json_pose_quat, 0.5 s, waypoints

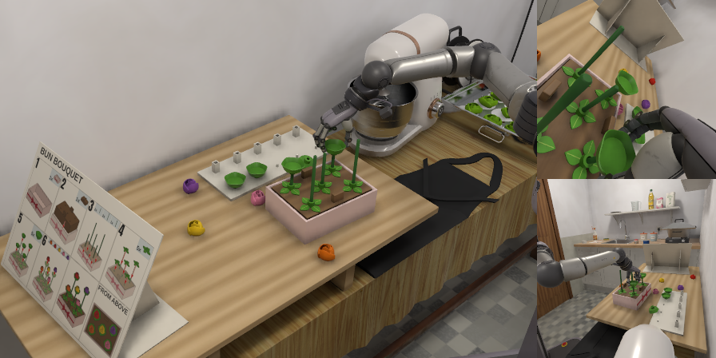R 463 -378 268, 0 -1 -100, 100 8 -1, 48, tips 12 5 105, 20 66 105, 5 66 106, -8 36 47. Base. Camera 870 934 1167, -15 -79 -59, -99 17 2
{"arm": {"position": [0.463, -0.378, 0.268], "rotation": [0.000, -0.678, -0.735, 0.003], "gripper": 0.048, "thumb": [0.012, 0.005, 0.105], "index": [0.020, 0.066, 0.105], "middle": [0.005, 0.066, 0.106], "ring": [-0.008, 0.036, 0.047]}, "base": [0.000, 0.000, 0.000]}

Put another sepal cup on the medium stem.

{"arm": {"position": [0.454, -0.395, 0.297], "rotation": [0.000, -0.703, -0.711, 0.003], "gripper": 0.074, "thumb": [0.013, -0.004, 0.105], "index": [0.020, 0.081, 0.105], "middle": [0.005, 0.082, 0.106], "ring": [-0.008, 0.034, 0.053]}}
